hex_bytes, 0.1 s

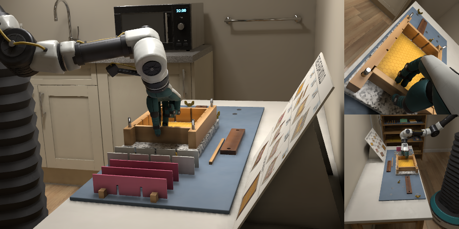R -46 320 1130, 0 100 -2, 23 2 97, 20, tips 15 29 125, 24 64 125, 7 64 125, -10 41 63, -22 40 56. Base. Camera 387, -1 24 97, 100 4 0

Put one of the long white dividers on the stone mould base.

7FA779736800800800CDC8008008008007F28008027EF8008007FA80C803804816800800800
